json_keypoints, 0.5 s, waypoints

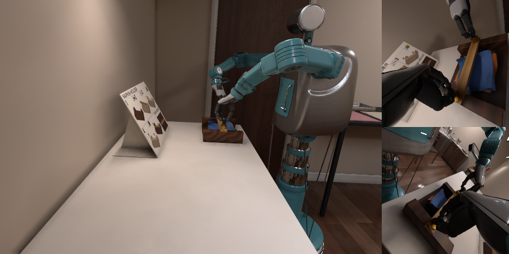R 449 -117 123, 0 -1 -100, -19 98 -1, 18, tips 15 29 124, 23 63 125, 5 63 125. L 447 120 123, 0 1 -100, -82 57 1, 18, tips 15 -31 123, 24 -64 125, 6 -63 124. Base. Camera 602 1276 436, 1 -95 -30, -100 -2 4
{"right": {"points": [448.4, -115.7, 243.1, 452.2, -136.1, 123.4, 445.0, -98.6, 122.9], "thumb": [15.0, 29.5, 124.1], "index": [23.3, 62.7, 124.8], "middle": [5.0, 62.7, 124.7]}, "left": {"points": [447.7, 119.3, 242.9, 431.5, 130.9, 123.0, 462.9, 109.3, 122.7], "thumb": [15.3, -30.7, 123.4], "index": [24.2, -64.1, 124.6], "middle": [6.1, -63.5, 123.7]}, "base": [0.0, 0.0, 0.000]}

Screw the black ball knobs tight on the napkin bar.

{"right": {"points": [449.4, -116.6, 243.6, 445.1, -128.9, 123.7, 454.0, -106.9, 123.5], "thumb": [19.1, 61.9, 110.3], "index": [20.9, 46.8, 119.0], "middle": [5.1, 47.4, 117.9]}, "left": {"points": [447.1, 119.5, 242.9, 442.4, 131.3, 122.9, 451.9, 108.9, 122.8], "thumb": [18.2, -59.4, 111.3], "index": [21.7, -49.1, 119.5], "middle": [5.5, -51.8, 118.9]}, "base": [0.0, 0.6, 0.000]}
